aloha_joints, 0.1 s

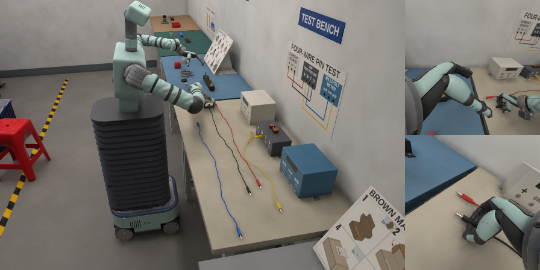R joints 64 24 -75 96 46 -80 122, 474 67 818, -3 31 -95, 100 0 -3, 5, tips 14 25 91, 16 48 92, 5 36 62. L joints -4 89 8 132 90 -34 81, 421 248 1054, 12 -78 -61, -99 -15 0, 81, tips 13 10 103, 18 -89 104, 3 -90 105. Torso joints 250. Base. Camera 109 -1675 1709, 15 84 -52, 98 -19 -1
[-0.065, 1.546, 0.146, 2.309, 1.570, -0.586, 1.409, 1.00, 0.013, 0.010, 0.103, 0.018, -0.089, 0.104, 0.003, -0.090, 0.105, 1.120, 0.413, -1.315, 1.669, 0.811, -1.398, 2.122, 0.06, 0.014, 0.025, 0.091, 0.016, 0.048, 0.092, 0.005, 0.036, 0.062, 0.250, 0.000, 0.000, 0.000]

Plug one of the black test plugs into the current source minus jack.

[-0.066, 1.546, 0.147, 2.308, 1.571, -0.585, 1.408, 1.00, 0.013, 0.010, 0.103, 0.018, -0.089, 0.104, 0.003, -0.089, 0.105, 1.118, 0.410, -1.316, 1.668, 0.810, -1.396, 2.122, 0.00, 0.015, 0.032, 0.087, 0.016, 0.042, 0.088, 0.005, 0.036, 0.061, 0.250, 0.000, 0.000, 0.000]
